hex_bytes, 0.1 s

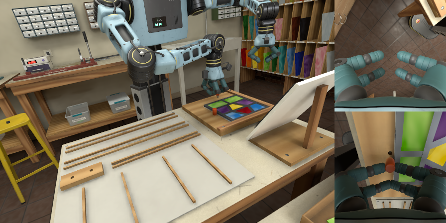R 167 315 754, 0 100 -1, 41 0 -91, 8, tips 19 -12 107, 19 12 107, -19 5 107, -19 -5 106. L 427 232 883, 0 100 0, -94 0 35, 20, tips 19 18 109, 19 -18 109, -19 -18 109, -19 18 109. Base. Camera 1211, -6 43 90, 99 13 0

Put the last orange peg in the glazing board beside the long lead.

800800800800800800FFF800800800800800800800800800800800800800800800800800800D28800800800800800800800800800800800800800800800
